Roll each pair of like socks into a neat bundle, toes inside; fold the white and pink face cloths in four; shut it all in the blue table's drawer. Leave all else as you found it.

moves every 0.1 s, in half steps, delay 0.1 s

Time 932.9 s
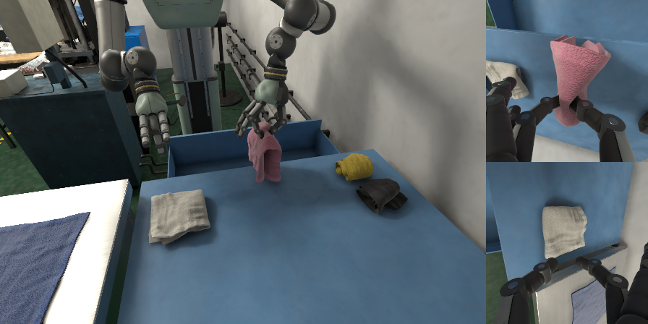C538 R443593384520579442526438425024t500478645i523602629m500520646r477603629e378578477 L512593401485594471596521517004t500512644i523422645m500490646r477422645e560534483

hold
hold
hold
hold
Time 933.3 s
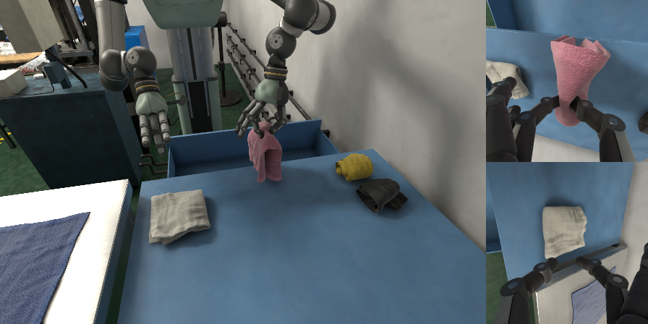C538 R443593384520579442526438425024t500478645i523602629m500520646r477603629e378578477 L512593401485594471596521517004t500512644i523422645m500490647r477422645e560534483

hold
hold
hold
hold
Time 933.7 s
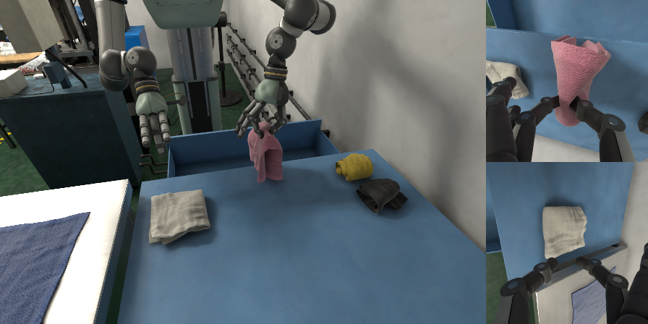C538 R443593384520579442526438425024t500478645i523602629m500520646r477603629e378578477 L512593401485594471596521517004t500512644i523422645m500490647r477422645e560534483

hold
hold
hold
hold
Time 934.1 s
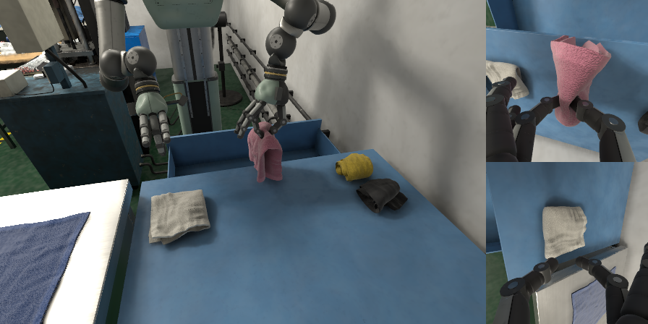C538 R443593384520579442526438425024t500478645i523602629m500520646r477603629e378578477 L512593401485594471596521517004t500512644i523422645m500490647r477422645e560534483

hold
hold
hold
hold
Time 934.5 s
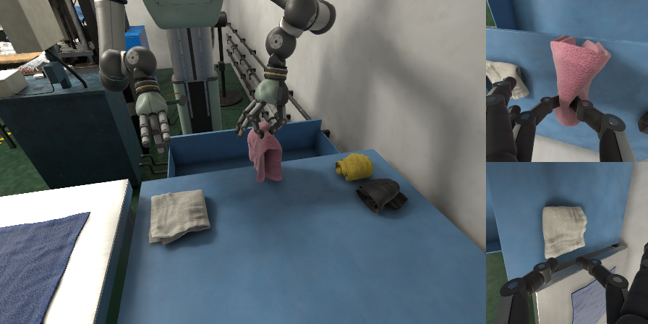C538 R443593384520579442526438425024t500478645i523602629m500520646r477603629e378578477 L512593401485594471596521517004t500512644i523422645m500490647r477422645e560534483

hold
L495500519499500504500e512496509
L490502537498500506500e527490524
L490504545498500506500e528488526
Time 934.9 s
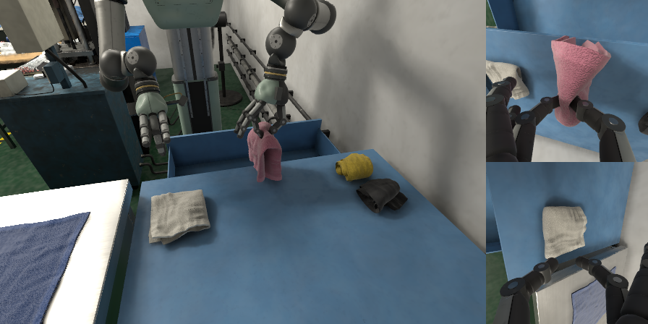C538 R443594384520579442526439425024t500478645i523602629m500520646r477603629e379578477 L512594403483594470596522517004t500511644i523422645m500490647r477422645e563533486

L490504545498500506500e526486526
L488506544500500506500e526484526
L488504542500500506500e524484525
L488504542498500506500e520492526
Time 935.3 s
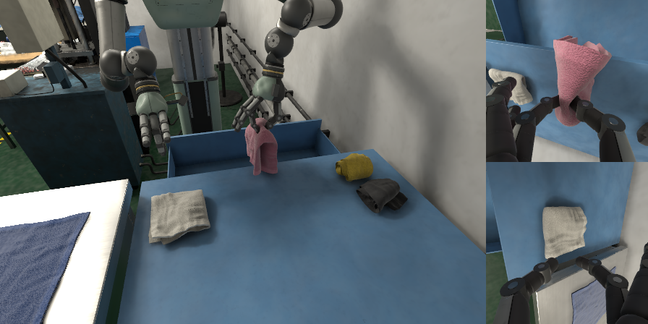C538 R443593384520579442526438425024t500478645i523602629m500520646r477603629e378578477 L510595412480593470595526517004t500511644i523422645m500490647r477422645e569529492

L488504542498500506500
L488506544500502506500
L488506542500502506500
L487510538498500506500
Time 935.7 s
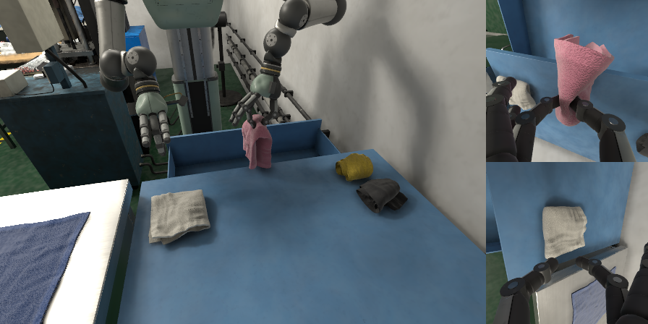C538 R443593384520579442526438425024t500478645i523602629m500520646r477603629e378578477 L507596421476592470594530516004t500511644i523422645m500490647r477422645e573530499

L487518538
L486522536499500504500
L484524535499500504500
L485524533499500504500
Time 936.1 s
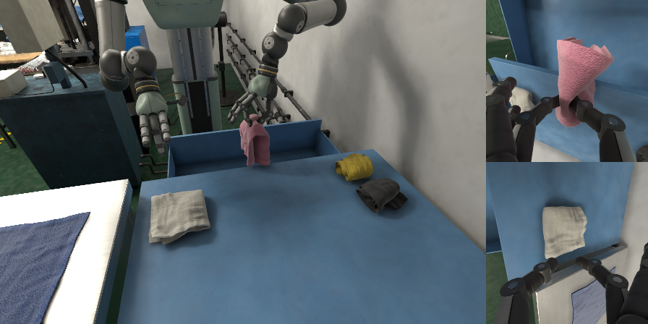C538 R443593384520579442526438425024t500478645i523602629m500520646r477603629e378578477 L505601429473591469593533516004t500511644i523422645m500490647r477422645e575532505

L487522534499500504500e501518525
L486524536501500504500
L484524535499500504500
L485524533499500504500
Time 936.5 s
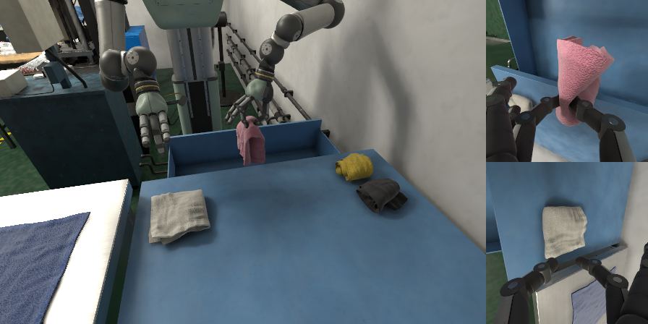C538 R443593384520579442526438425024t500478645i523602629m500520646r477603629e378578477 L502606436470590469592536516004t500511644i523422645m500490647r477422645e576535511

L485524533499500504500
L486528527499500504500
L486534521
L488538515499500502500
